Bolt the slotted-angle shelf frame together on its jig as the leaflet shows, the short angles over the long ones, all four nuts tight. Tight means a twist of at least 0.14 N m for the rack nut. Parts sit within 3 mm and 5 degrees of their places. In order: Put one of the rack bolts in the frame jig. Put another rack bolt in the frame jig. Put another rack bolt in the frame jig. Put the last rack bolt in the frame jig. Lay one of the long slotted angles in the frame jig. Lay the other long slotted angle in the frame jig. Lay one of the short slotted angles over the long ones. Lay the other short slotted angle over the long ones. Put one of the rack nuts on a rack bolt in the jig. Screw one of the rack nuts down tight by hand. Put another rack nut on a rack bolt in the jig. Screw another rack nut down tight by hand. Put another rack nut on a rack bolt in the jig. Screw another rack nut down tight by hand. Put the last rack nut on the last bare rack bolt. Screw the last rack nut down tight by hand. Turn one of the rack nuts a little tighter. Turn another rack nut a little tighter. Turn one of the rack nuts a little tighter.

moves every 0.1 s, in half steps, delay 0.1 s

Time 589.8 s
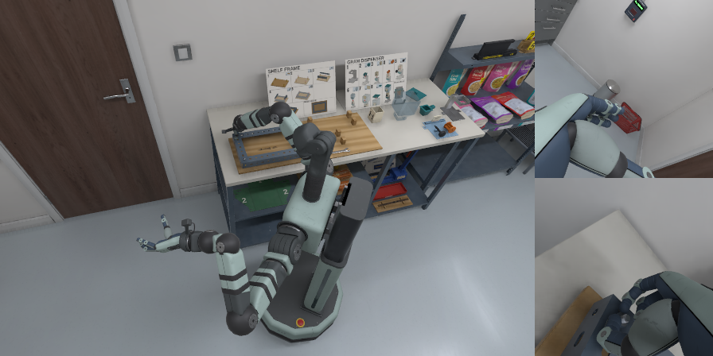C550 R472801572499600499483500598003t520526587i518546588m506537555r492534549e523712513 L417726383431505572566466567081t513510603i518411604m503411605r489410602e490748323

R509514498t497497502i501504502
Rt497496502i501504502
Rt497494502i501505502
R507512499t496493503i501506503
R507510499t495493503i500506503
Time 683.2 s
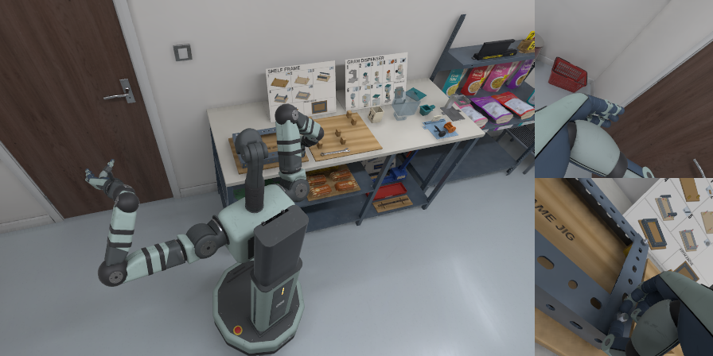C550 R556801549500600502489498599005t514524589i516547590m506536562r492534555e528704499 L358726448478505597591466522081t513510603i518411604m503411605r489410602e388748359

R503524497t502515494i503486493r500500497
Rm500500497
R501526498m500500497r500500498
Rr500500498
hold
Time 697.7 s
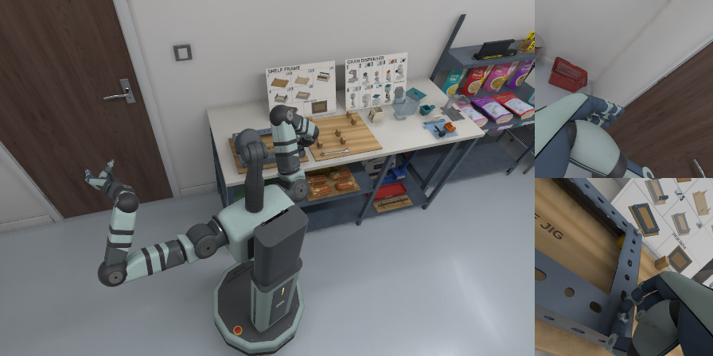C550 R556801548500600499507501600004t512526590i516548590m505537553r492535548e521704497 L357726448478505597591466522081t513510603i518411604m503411605r489410602e388748359

R505526497492528499500
hold
hold
R508526496
hold
R508526496496504501500
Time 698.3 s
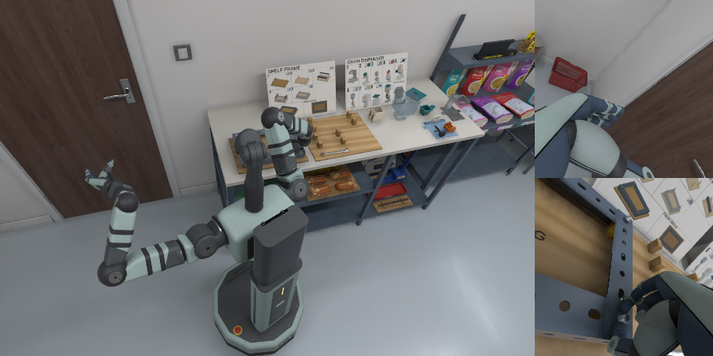C550 R556801548499600497524504597004t510526590i516548590m505537553r491536547e515706496 L357726448478505597591466522081t513510603i518411604m503411605r489410602e388748359

R509526497496506501500
R510526495496508501500
R512526496
R513526494496506499500
hold
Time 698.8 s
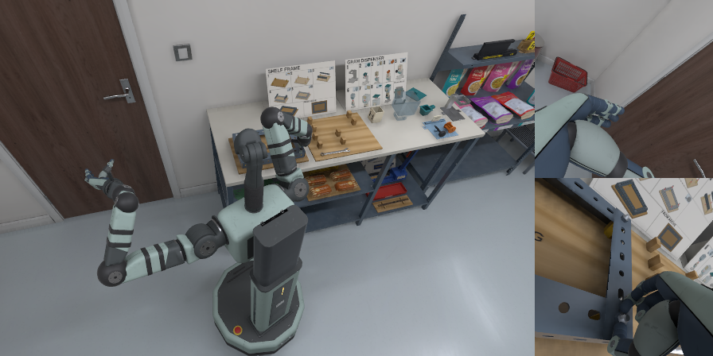C550 R556801548498600497526503596004t509526590i516548590m505537553r491536547e515706496 L357726448478505597591466522081t513510603i518411604m503411605r489410602e388748359

hold
R512526496494506500500
R513528494494510500500
R513528494496514501500
R515528492496518501500
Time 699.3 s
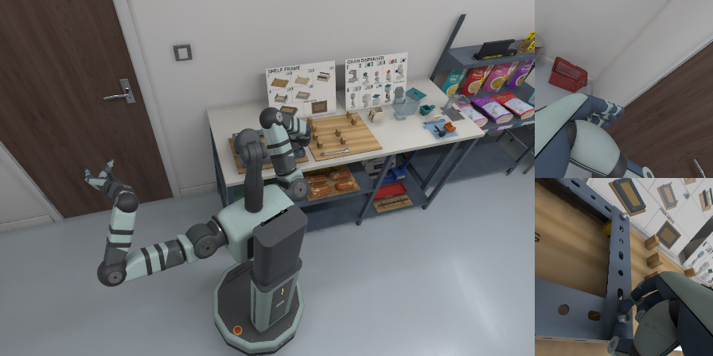C550 R556801548498600497531503595004t509526590i516548589m505537553r491536547e513707496 L357726448478505597591466522081t513510603i518411604m503411605r489410602e388748359

R515528492496518501500
R515528492494512498500
hold
hold
R515528492496506501500
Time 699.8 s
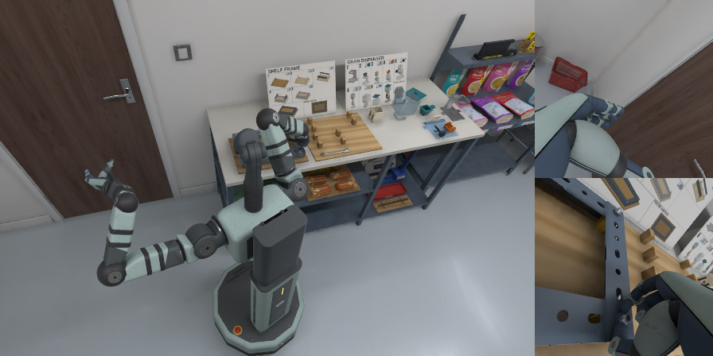C550 R556801548498600497536503593004t508526590i516548589m505537553r491536547e511707496 L357726448478505597591466522081t513510603i518411604m503411605r489410602e388748359

R516530490496510501500
R516530490496516501500
R518530489494518500500
R518530489494518500500
hold
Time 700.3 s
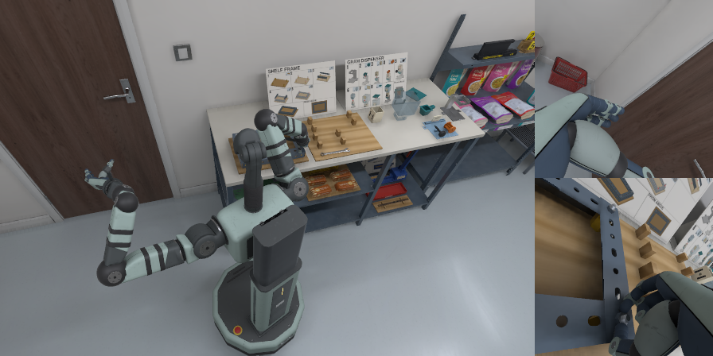C550 R556801548497600497543504590004t508526589i516548589m505537553r491536547e509708495 L357726448478505597591466522081t513510603i518411604m503411605r489410602e388748359

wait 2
R516530489
R514530490
R511528491
R511528493
R508528494
